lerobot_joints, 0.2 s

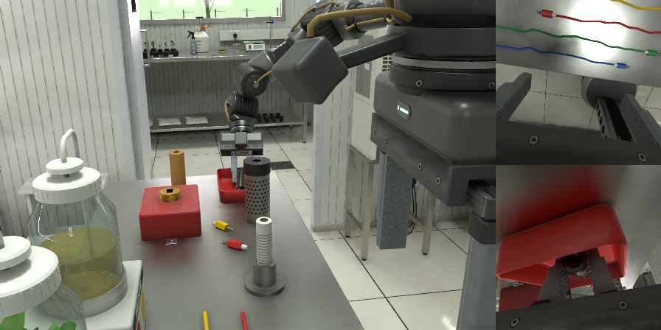R joints 80 59 -118 68 -37 45 -153, 510 -447 902, 6 64 -76, -100 9 1, 25. L joints -35 130 33 119 -66 23 147, 435 414 1160, 0 0 -100, 0 -100 0, 110. Torso joints 835. Base. Camera 559 657 1323, -6 -94 -33, -100 7 -2
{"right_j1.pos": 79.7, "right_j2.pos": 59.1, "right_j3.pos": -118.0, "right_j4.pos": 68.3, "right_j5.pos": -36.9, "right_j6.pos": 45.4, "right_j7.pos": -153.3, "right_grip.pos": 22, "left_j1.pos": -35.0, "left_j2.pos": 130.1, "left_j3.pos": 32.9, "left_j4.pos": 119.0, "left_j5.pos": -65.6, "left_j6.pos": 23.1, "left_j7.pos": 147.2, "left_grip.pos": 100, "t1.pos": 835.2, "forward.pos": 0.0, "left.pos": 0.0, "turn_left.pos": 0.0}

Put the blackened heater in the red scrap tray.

{"right_j1.pos": 80.1, "right_j2.pos": 59.1, "right_j3.pos": -118.1, "right_j4.pos": 68.6, "right_j5.pos": -37.3, "right_j6.pos": 45.1, "right_j7.pos": -153.3, "right_grip.pos": 32, "left_j1.pos": -35.0, "left_j2.pos": 130.1, "left_j3.pos": 32.9, "left_j4.pos": 119.0, "left_j5.pos": -65.6, "left_j6.pos": 23.1, "left_j7.pos": 147.2, "left_grip.pos": 100, "t1.pos": 835.3, "forward.pos": 0.1, "left.pos": 0.0, "turn_left.pos": 0.0}
